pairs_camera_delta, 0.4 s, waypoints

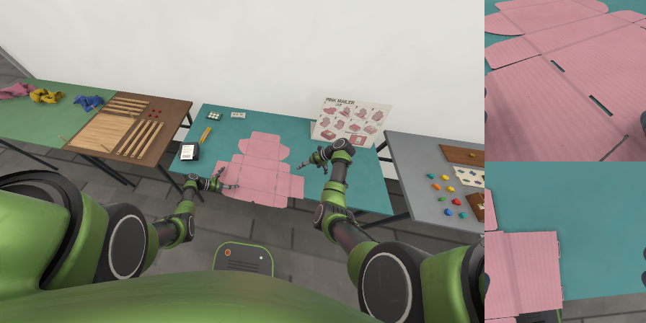R 403 46 931, 8 50 86, 98 13 -16, 126, tips 0 -75 146, 12 74 147, -12 74 147. L -80 101 1016, 69 -27 67, 63 69 -37, 126, tips 0 75 146, 12 -74 147, -12 -75 146. Base. Camera 1748, 0 -53 -85

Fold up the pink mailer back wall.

R: position x=-3 y=+14 z=+65 rotation rx=+16.7 ry=+8.9 rz=-4.6 thumb thumb_x=+0 thumb_y=+0 thumb_z=+0 index index_x=+0 index_y=+0 index_z=+0 | L: position x=+32 y=-70 z=+35 rotation rx=-14.7 ry=-9.7 rz=+5.7 thumb thumb_x=+0 thumb_y=+0 thumb_z=+0 middle middle_x=+0 middle_y=+1 middle_z=+0 | base forward=+0 left=+0 turn_left=+0.0
